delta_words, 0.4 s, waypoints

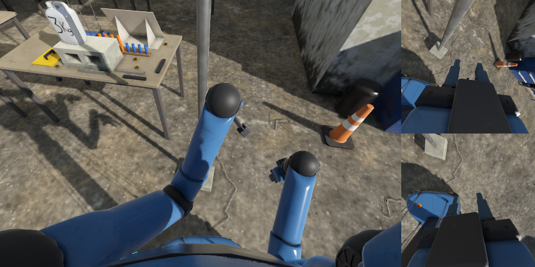R 312 690 286, 7 97 23, 95 -14 27, 40. L 81 449 427, 14 77 62, 89 -38 27, 38. Base. Head 0 54. Camera 830, 0 81 58, 100 0 0

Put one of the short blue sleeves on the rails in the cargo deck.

R right 1 tipaway 0 L right 1 away 1 B502551458
